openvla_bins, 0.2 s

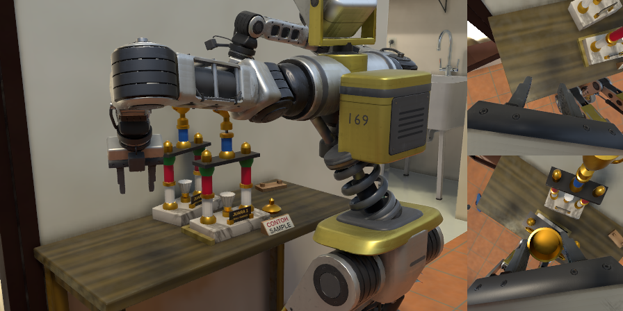R -21 -137 1339, -29 93 24, 3 -24 97, 56. L -210 66 1111, -8 78 61, 97 -7 22, 50. Base. Camera 532, -1 -97 -24

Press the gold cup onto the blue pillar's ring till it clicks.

128 134 129 128 128 128 107 128 128 128 128 128 128 117 128 128 128
